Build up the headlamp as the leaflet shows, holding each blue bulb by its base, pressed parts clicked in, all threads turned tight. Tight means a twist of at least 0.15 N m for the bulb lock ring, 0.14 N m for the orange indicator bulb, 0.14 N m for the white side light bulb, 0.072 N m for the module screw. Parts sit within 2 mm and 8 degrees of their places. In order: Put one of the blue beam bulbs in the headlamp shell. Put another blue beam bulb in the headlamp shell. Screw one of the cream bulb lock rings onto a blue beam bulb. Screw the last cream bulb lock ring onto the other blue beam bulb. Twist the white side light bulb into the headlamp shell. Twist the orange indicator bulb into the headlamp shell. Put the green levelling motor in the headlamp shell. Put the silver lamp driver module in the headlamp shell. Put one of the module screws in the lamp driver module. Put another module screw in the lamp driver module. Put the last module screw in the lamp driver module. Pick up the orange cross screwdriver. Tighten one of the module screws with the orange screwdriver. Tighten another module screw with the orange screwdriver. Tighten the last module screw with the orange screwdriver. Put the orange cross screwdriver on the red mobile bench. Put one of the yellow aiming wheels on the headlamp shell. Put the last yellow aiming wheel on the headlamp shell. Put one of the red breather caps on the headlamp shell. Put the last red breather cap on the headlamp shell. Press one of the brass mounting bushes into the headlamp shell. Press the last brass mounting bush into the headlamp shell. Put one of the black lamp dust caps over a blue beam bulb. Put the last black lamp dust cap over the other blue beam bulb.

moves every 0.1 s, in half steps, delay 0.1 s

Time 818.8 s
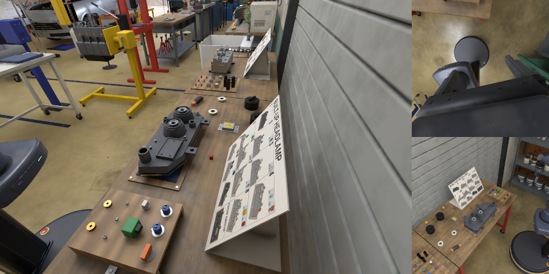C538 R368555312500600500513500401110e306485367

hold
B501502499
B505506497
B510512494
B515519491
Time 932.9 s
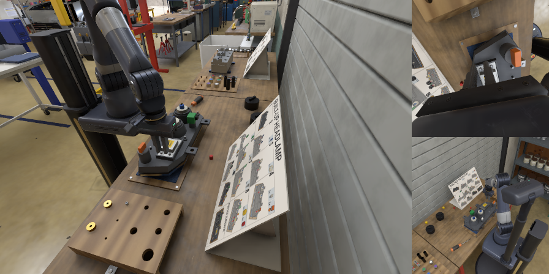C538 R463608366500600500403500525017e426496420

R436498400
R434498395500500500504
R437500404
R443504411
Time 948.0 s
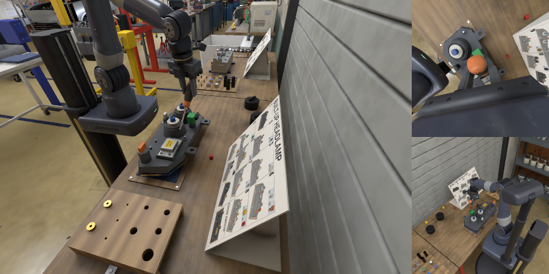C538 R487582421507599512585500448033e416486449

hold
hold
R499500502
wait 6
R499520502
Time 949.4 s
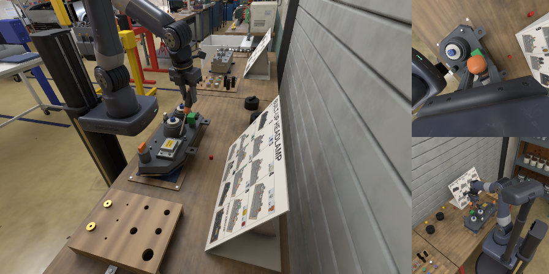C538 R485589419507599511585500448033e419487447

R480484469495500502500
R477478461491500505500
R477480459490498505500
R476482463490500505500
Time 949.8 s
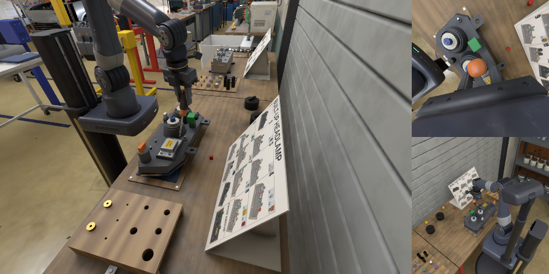C538 R481586412504600508585501448033e417486447

R476484463491500505500
R476488463492500503500
R477492461492500503500
R477494461491500505500
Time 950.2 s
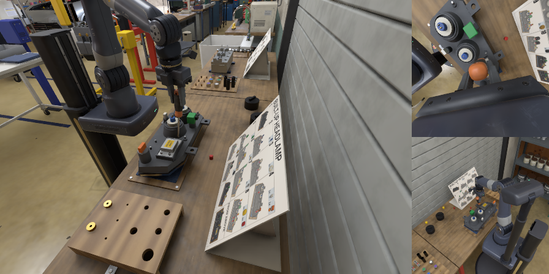C538 R476583404502600504585500448031e415486447

R478496463491500505500
R485498477492500503500
hold
hold
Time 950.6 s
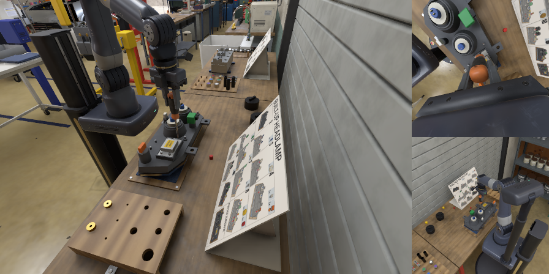C538 R473583400500600502585501448032e415486446

hold
R503490503
R507480509495496502500
R505466509497480501500
R500462504500466500500
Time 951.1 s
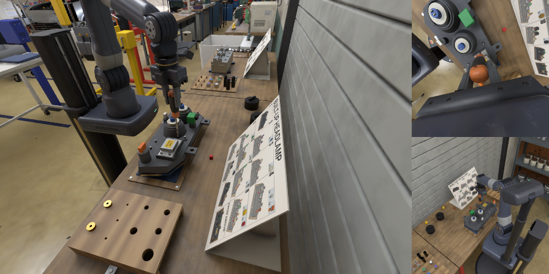C538 R474580401499600500587500451032e414486448

R494474498501454498500
R492490493500444500500
R489498489500430500500
R487500489500420500500
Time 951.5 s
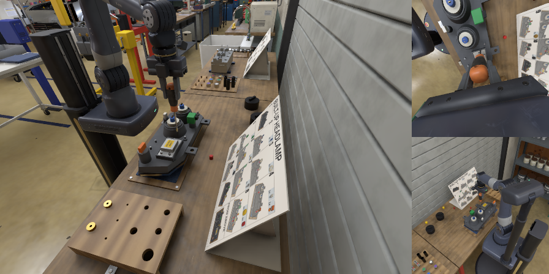C538 R473575400500600500599500487032e412486448

R485498488500416500500
R487498489500420500500
R490500492500440500500
R493502495500460500500
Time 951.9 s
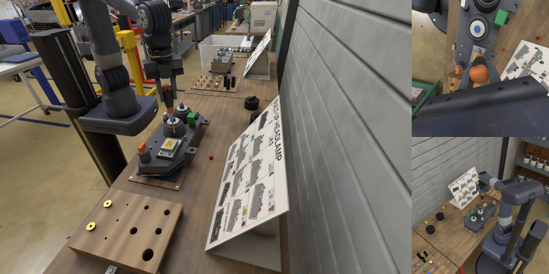C538 R470575397500600500589500546032e411485448

R497502497500478500500
R498500499500490500500
R498500499500496500500
hold
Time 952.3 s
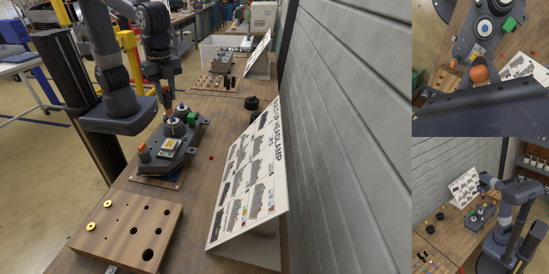C538 R470576397500600500581500559032e411485448

hold
hold
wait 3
R495504507
R491510512
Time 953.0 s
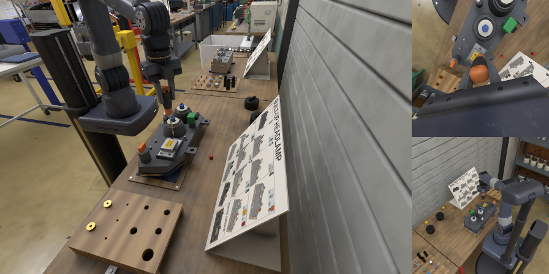C538 R470576397500600500581500559032e411485448

R494514509
R499512504
R499508502
hold
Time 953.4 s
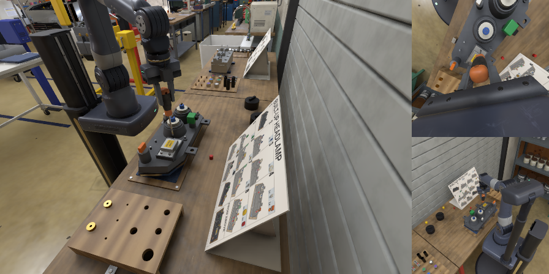C538 R469578399500600499581500559032e411485449

R498506499
hold
R500506500502508501500
R502506501502546501500
R504504501502588501500
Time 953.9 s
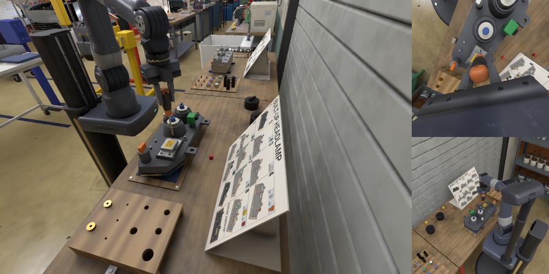C538 R469578398500600500584500554032e411485449

R506504500500608500500
R505504498500610500500
R506504496500612500500
R504504495500612500500
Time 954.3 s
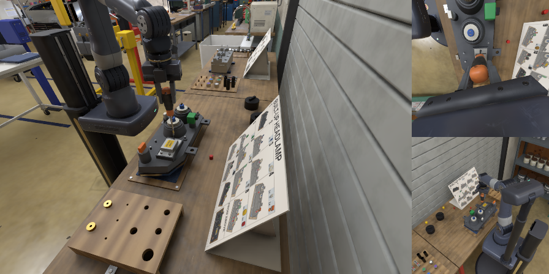C538 R470578398500600500598500478032e412486448

R504504495500612500500
R502504494500612500500
R500504494500610500500
R498504493500612500500
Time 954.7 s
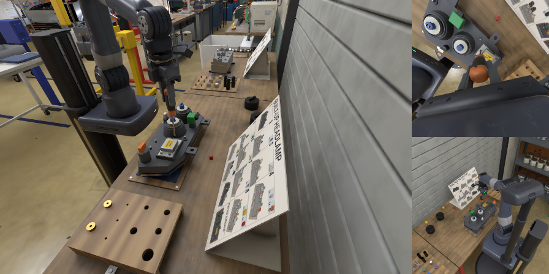C538 R471578397501600500549500413032e412486447

R497504492501610503500
R497504492501610503500
R494504493499610502500
R493504495499604502500
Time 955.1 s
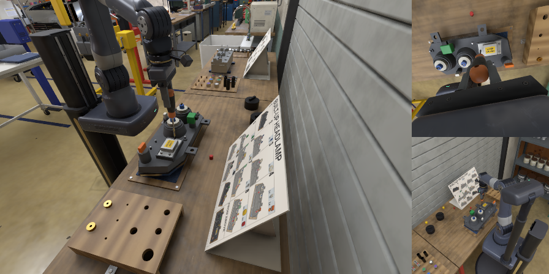C538 R471578396501600500468500405032e413486447

R494504498499564502500
R496504499501524503500
hold
hold
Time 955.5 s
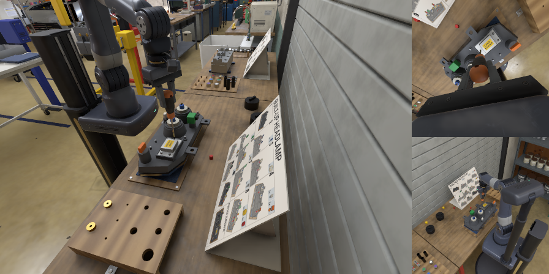C538 R471578395501600500434500425032e413486447

R496504500499546502500
R494502500499592502500
R492502499501606503500
R492502499502612501500
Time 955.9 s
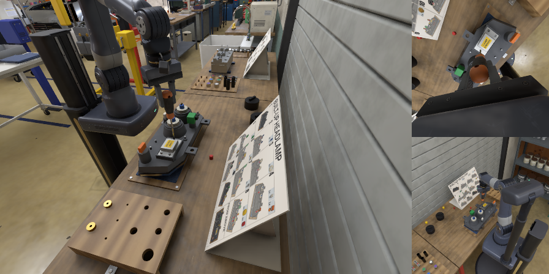C538 R470578395500600499408500460032e412486447

R491502501502612501500
R492502503502610501500
R493502506502610501500
R493502506502608501500
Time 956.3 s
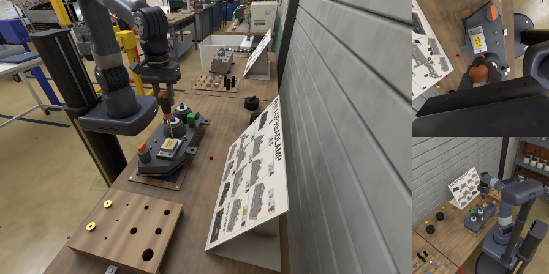C538 R469578395500600500409501542032e412486448

R495502507502610501500
R497502507502610501500
R499502508502610501500
R499502508502610501500
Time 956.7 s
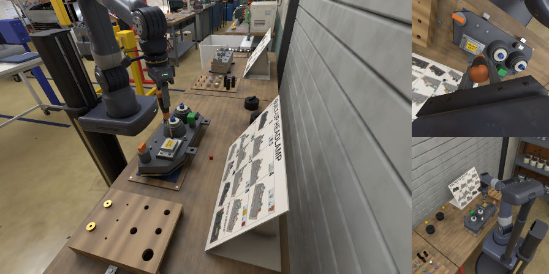C538 R468578397500600499470501595032e411485448

R502502507502610501500
R502502507502600501500
R500502504502562501500
R499502502
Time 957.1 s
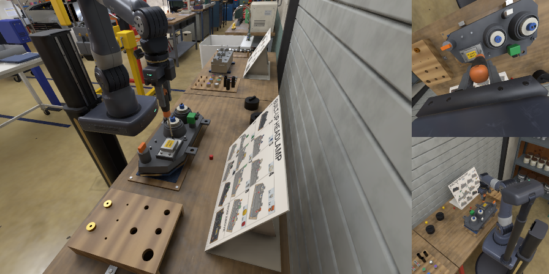C538 R468578398500600500544500590032e411485449

R499502502502504501500
hold
hold
R498496499
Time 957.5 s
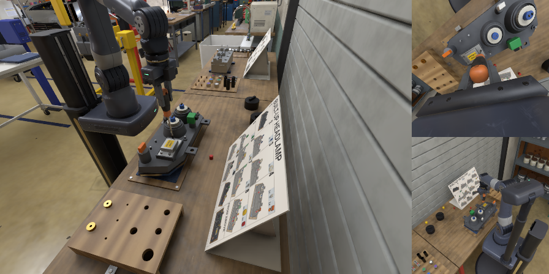C538 R468578398500600500548500588032e411485449

R499492497502492501500
R500492496500452500500
R498496495500408500500
R498498495501390498500
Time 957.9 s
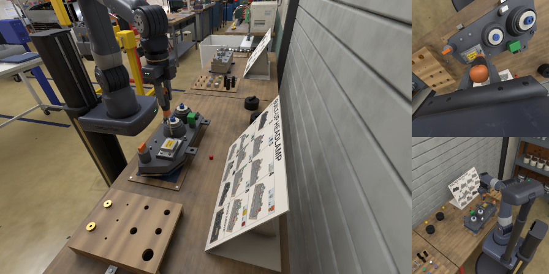C538 R468577397499600500525500597032e411485448

R498498493501386498500
R500498494498388499500
R502500494498386499500
R504500495500386500500
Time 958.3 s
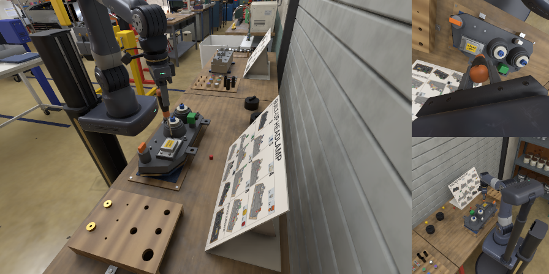C538 R468577396500600500441500581032e411485448

R504500495500388500500
R504500495500384500500
R505498498500384500500
R506498500500388500500
